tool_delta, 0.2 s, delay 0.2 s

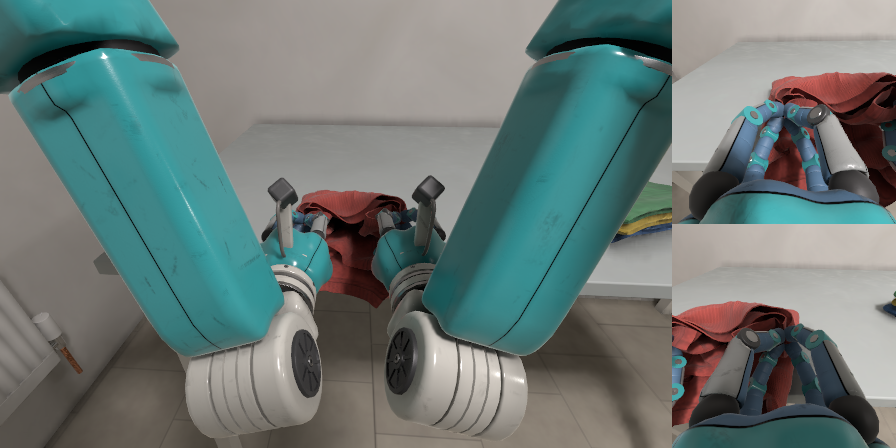R 83 206 335, 3 6 100, 72 69 -7, 2, tips 0 -6 122, 8 0 124, 0 9 122, -8 0 122. L -42 210 336, 5 7 100, 72 -70 2, 1, tips 0 7 123, 8 0 124, 0 -7 124, -9 0 122. Base. Head 0 32. Camera 276, 0 53 85, 100 0 0

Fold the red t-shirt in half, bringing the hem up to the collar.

R498501504500500500498t500525480i461500463m500464467r534500468 L499498504500500500499t500472477i461500462m500537464r535500469 B496500500
